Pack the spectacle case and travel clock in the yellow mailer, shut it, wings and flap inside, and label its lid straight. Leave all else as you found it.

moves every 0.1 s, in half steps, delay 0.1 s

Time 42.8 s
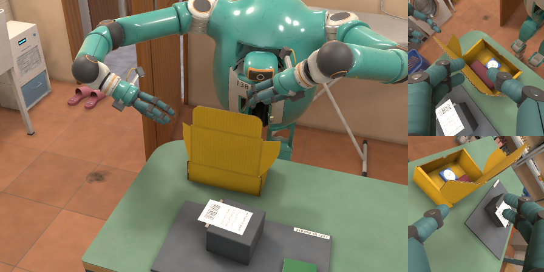C536 R476657479586547481519436426074t500454645i512545647m488545647e426636565 L535636468445567549580528553029t500524645i512477647m488477647e624619484

R496500498502508492500 L485522486534452508500e549532505
L488526492534452508500e557530511
R501500498500500500500 L490528497536450509500e560532514
L492518503534450508500
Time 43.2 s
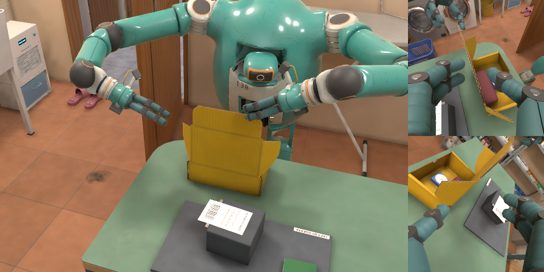C536 R476656479587544478514436425074t500454645i512545647m488545647e426637567 L531640466425552540554514583029t500524645i512477647m488477647e636626486

R501504503 L496518504532454507500
L499510502520472505500
hold
L498500499502500501500
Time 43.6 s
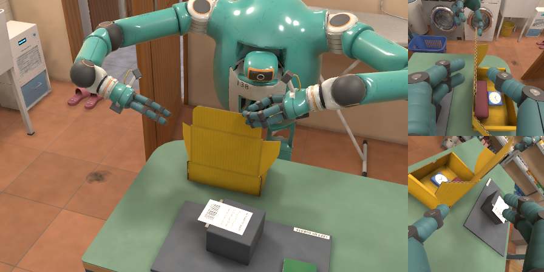C536 R476657479587544478514436425074t500454645i512545647m488545647e426637567 L531642466415544530534501594029t500524645i512477647m488477647e644629488

hold
L496500503t500498500i500503500m500503500
L481506506t500496499i500503499m500504499
L462514512498500499500t500497500i500503500m500503500
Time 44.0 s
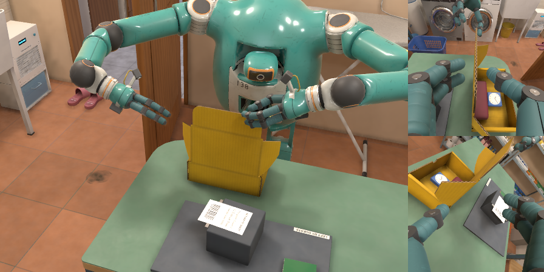C536 R476657479587544478514436425074t500454645i512545647m488545647e426637567 L529643467415543531534501594026t500522645i512479646m488479646e642629488

L456520516t500496500i500505500m500505500
L457518514t500497501
L460520513t500496500i500504500m500504500
L465518512t500496499i500503499m500503499e479500492
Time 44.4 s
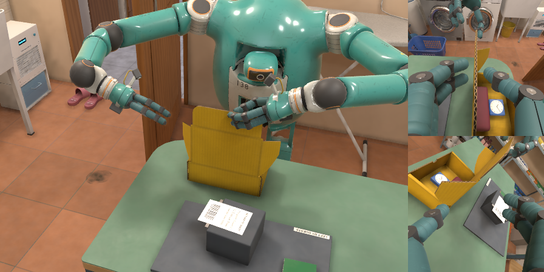C536 R476657479587544478514436425074t500454645i512545647m488545647e426637567 L520647470415544531535501594018t500518645i512483646m488483646e636631486

L479512507t500489496i500508497m500508497
Lt500496500i500504500m500504500
Lt500498501
Lt500500502i500501502m500501502
